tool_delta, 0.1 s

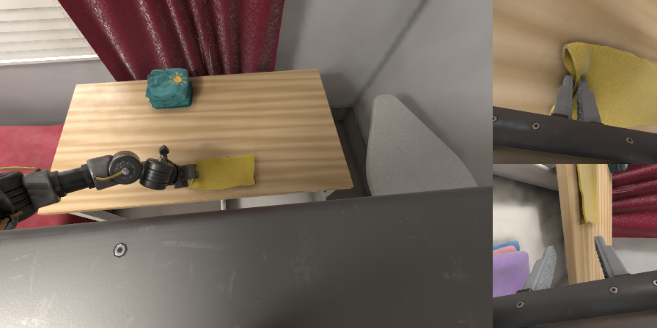R 69 710 111, -30 41 86, -17 -91 37, 53. L -194 748 289, 27 90 34, 95 -31 9, 8. Base. Camera 1616, 0 91 40, 100 0 0

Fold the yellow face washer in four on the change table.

R500500500 L499504502500500500500 B500500500
